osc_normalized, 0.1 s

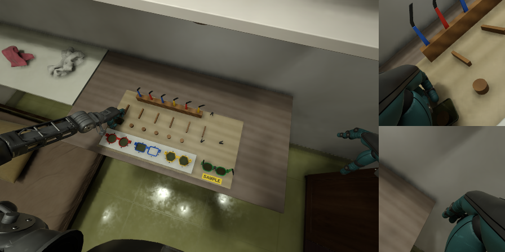R 449 -409 341, 0 0 -100, 100 0 0, 96, tips 15 -12 123, 21 106 124, 4 106 125, -13 107 122. L 425 488 17, 1 0 -100, -98 18 0, 27, tips 16 -18 106, 16 -76 107, 7 -44 74, -10 -40 66. Base. Head 17 69. Camera 213 17 822, 35 11 -93, 30 -96 0

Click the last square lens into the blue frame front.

[0.000, 0.000, 0.000, 0.000, 0.000, 0.000, -1.00, 0.000, 0.000, 0.000, 0.000, 0.000, 0.000, 0.000, 0.000, 0.000, 0.000, 0.000, 0.000, 0.000, 0.000, 0.000, 0.000, 0.000, 0.000, 0.54, 0.006, -0.025, 0.000, 0.008, 0.031, 0.001, 0.000, 0.000, 0.000, 0.000, 0.000, 0.000, 0.000, 0.000, 0.000, 0.000, 0.000]
